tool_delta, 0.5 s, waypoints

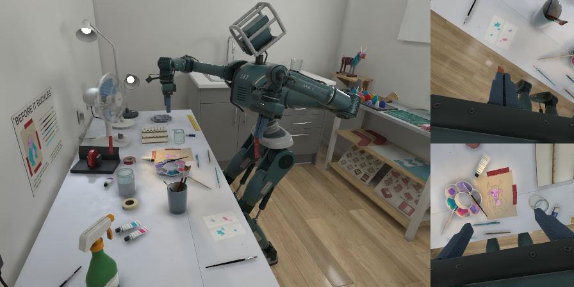R -226 419 1346, 0 100 0, -24 0 97, 110. L 163 365 884, -21 97 -14, -55 0 83, 1. Base. Camera 685, 1 42 91, 100 -3 0

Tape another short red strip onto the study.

R500500482 L504500483500500500499 B500500500
